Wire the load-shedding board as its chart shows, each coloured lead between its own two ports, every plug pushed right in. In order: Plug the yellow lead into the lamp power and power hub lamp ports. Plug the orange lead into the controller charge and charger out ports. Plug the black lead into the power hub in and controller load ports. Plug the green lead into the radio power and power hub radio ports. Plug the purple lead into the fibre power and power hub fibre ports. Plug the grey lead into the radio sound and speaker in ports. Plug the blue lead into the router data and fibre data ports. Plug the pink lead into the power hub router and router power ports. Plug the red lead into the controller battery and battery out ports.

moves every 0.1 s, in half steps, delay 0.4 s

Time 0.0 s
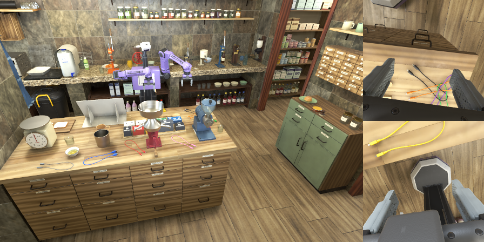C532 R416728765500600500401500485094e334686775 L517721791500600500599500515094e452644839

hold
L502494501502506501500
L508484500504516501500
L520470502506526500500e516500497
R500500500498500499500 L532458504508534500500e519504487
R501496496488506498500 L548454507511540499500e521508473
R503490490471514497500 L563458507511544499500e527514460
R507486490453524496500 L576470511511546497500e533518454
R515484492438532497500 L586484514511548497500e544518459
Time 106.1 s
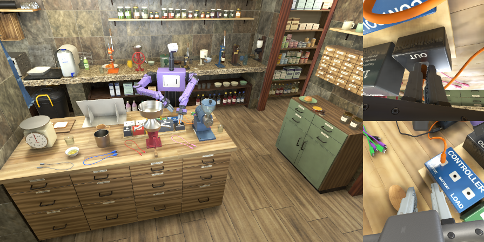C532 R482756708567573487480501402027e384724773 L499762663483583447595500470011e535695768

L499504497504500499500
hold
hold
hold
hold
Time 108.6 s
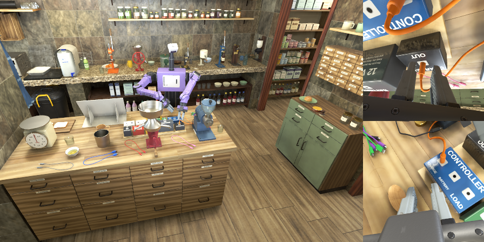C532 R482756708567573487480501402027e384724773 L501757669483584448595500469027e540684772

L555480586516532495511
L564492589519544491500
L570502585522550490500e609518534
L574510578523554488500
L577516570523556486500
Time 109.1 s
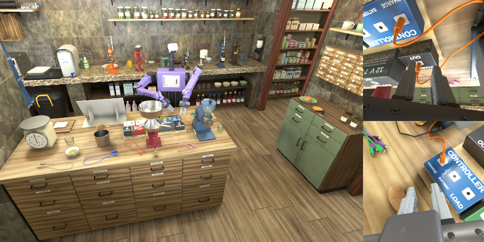C532 R482756708568573487481501402027e384724773 L507750681482584450594500467027e548672780

L580520565522558484500
L582522561521558481500
L583524555519558479500
L584526552520558477500
L587530544518558476500
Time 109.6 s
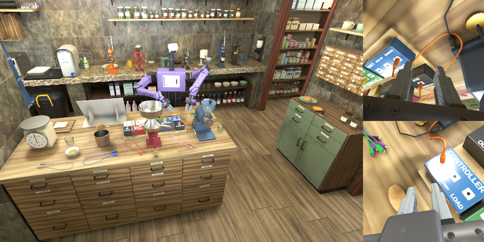C532 R482756708567573487480501402027e384724773 L521750697475592469578500438038e568674787

L587532538514560475500
L587536529512560474500
L588540521508558473500
L584546512506554475500e513528493
L577548503505546478500e511530491
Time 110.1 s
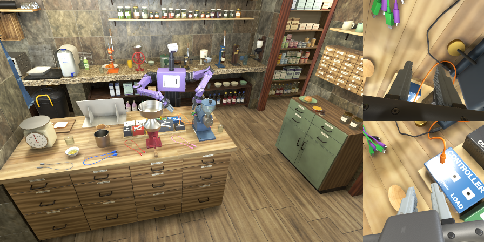C532 R482756708567573487480501402027e384724773 L538755708481598490548501412038e576679789

L559550498503530484500e509530490
L542546494
L525540495
L513530498
hold
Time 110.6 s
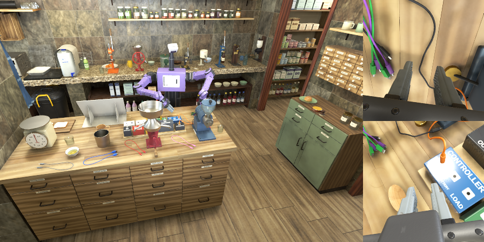C532 R482756708567573487480501402027e384724773 L555764712496600501510501401038e579684789

L502508501
hold
hold
hold
L506512500499500502484
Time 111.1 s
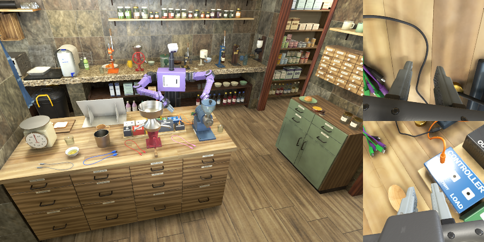C532 R482756708567573487480501402027e384724773 L561771711500600502504502400038e580688787

L513526498
L518534497499498502500
L518536497498498499500
L513532498
L509528499498500499500
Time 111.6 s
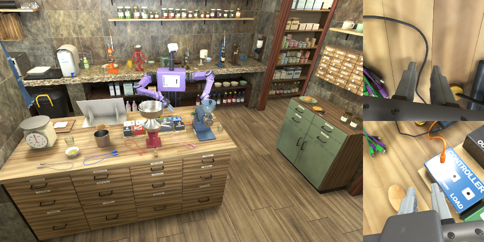C532 R482756708567573487480501402027e384724773 L561772711500600501504501400022e580688787

L504524499
L502520501
L500514500
hold
hold
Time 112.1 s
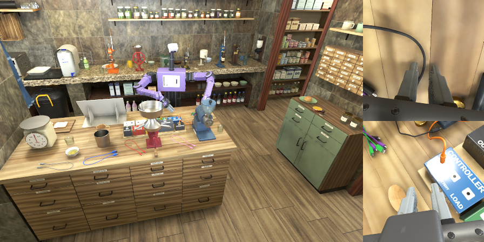C532 R482756708567573487480501402027e384724773 L564779711500600501504501400022e580691786

L500502500500500500478
hold
hold
hold
hold
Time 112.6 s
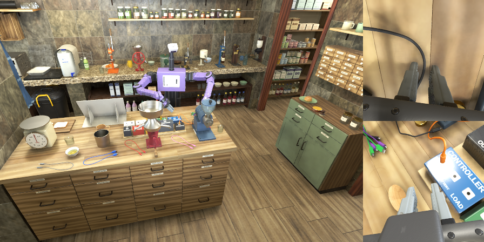C532 R482756708567573487480501402027e384724773 L564781711500600500505500400022e580692786

hold
L499486502
L499470502
L497454501
L497442501
L495422503e505474518
L496402501
L494386500
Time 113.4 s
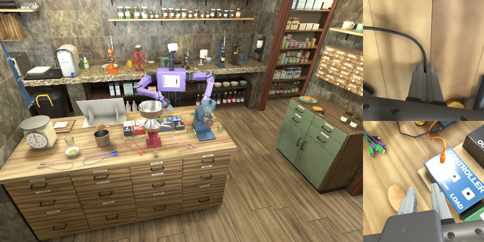C532 R482756708567573487480501402027e384724773 L564779711500600500504500400003e581691786

L493378502
L492374504
L491374503
L490376505501506498500e487460515
L487380508501512498500
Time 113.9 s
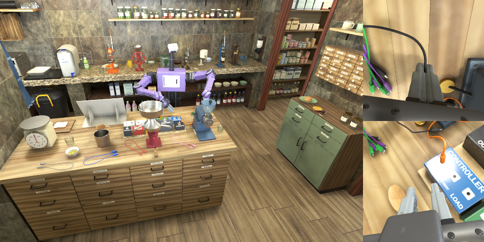C532 R482756708567573487480501402027e384724773 L563763711500600500505500400003e581685790

L483386514501522496500
L479392519501530496500
L480396525500536494500
L480398529500538494500
L482400532500538494500
